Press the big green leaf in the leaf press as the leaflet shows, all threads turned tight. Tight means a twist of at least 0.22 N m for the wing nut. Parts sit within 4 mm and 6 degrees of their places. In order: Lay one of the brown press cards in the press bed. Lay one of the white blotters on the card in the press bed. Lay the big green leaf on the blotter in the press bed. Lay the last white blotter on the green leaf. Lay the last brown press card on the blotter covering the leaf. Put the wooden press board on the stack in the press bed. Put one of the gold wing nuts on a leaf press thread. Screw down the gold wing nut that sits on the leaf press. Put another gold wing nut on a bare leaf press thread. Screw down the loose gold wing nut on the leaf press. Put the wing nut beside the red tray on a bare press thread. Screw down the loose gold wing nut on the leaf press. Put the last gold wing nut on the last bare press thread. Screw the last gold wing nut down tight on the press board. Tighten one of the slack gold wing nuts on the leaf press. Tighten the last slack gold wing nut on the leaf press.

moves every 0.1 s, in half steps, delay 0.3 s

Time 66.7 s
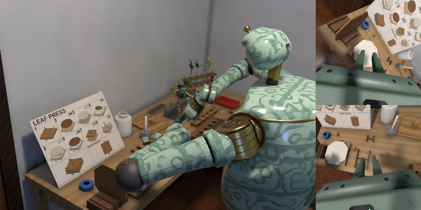C525 R527692602439578515524500597020e615627636 L488692534442573536510462592022e487648447

L445490459466542495500
L446490462466542495500
L461492470474532495500
L474494480484520498500
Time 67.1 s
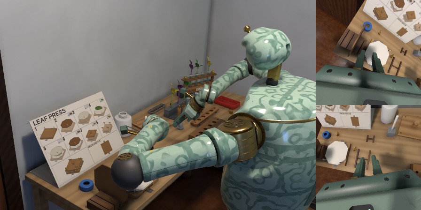C525 R527692602439578515524500597020e615627636 L476689525457585531539486591022e488638435

L488498490492510500500
hold
hold
hold
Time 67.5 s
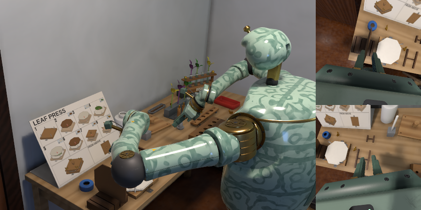C525 R527692602439578515525500597020e615627636 L468688519465590525556499583022e488635433

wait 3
L497508503500500500497
L491518508500500500497
L487530511
L484536514
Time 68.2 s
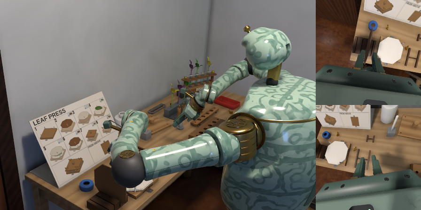C525 R527692602439578515524500597020e615627636 L468688519465590524557500582022e488636433

L484536512
L489532509
L492522506
L495514503
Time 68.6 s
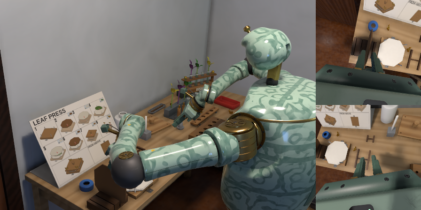C525 R527692602439578515525500597020e615627636 L465695522465591524557500582019e488639437

hold
hold
hold
L500500500500500500481
